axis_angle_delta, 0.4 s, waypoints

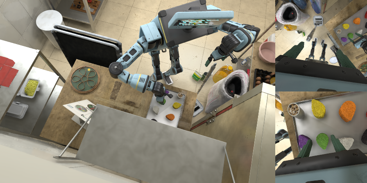R 460 -280 870, 19 28 -94, 82 -57 0, 64. L 430 40 1203, 0 0 -100, 0 -100 0, 110. Base. Camera 798 -651 2247, -32 14 -94, 37 93 1

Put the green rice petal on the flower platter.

right position: 0.1 -0.1 -4.1; rotation: 0.76 -0.55 0.34 0.2; gripper: 6.4
left position: 0.0 0.0 0.0
base: 0.0 0.0 0.0
